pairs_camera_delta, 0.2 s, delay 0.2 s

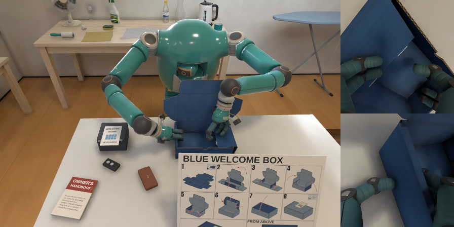R 29 116 971, 57 31 76, 82 -22 -53, 11, tips 0 -12 125, 12 15 130, -12 16 130. L 194 104 911, -14 87 48, -72 24 -65, 47, tips 0 33 129, 12 -30 129, -12 -32 131. Base. Camera 734, 1 -77 -64

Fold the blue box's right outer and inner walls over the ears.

R: position x=+1 y=+10 z=+9 rotation rx=+1.6 ry=+0.3 rz=+0.3 grip=-11 thumb thumb_x=+0 thumb_y=+4 thumb_z=+0 index index_x=+0 index_y=-8 index_z=-4 middle middle_x=+0 middle_y=-7 middle_z=-3 | L: position x=+5 y=+13 z=+9 rotation rx=+0.1 ry=-0.1 rz=+0.1 grip=+1 thumb thumb_x=+0 thumb_y=-1 thumb_z=+1 index index_x=+0 index_y=-3 index_z=+3 middle middle_x=+0 middle_y=+0 middle_z=+0 | base forward=+0 left=+0 turn_left=+0.0
